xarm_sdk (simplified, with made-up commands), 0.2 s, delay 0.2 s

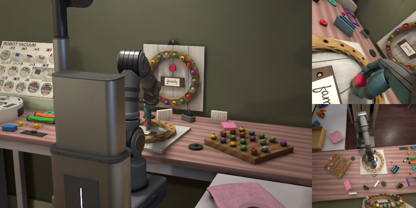R 476 124 822, 0 0 -100, 89 46 0, 28, tips 13 17 105, 20 57 106, 5 57 105. Base. Camera -1166 -683 1381, 88 41 -25, 42 -91 0
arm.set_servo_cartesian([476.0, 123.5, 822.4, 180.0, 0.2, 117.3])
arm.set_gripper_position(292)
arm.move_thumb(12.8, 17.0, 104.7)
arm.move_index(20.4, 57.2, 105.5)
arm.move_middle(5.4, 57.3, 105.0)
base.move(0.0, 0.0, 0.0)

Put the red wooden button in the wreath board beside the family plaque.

arm.set_servo_cartesian([476.2, 122.8, 811.4, 180.0, 0.2, 117.4])
arm.set_gripper_position(134)
arm.move_thumb(14.8, 32.0, 101.7)
arm.move_index(19.1, 48.6, 103.5)
arm.move_middle(5.2, 49.9, 102.4)
base.move(-0.2, 0.0, 0.0)
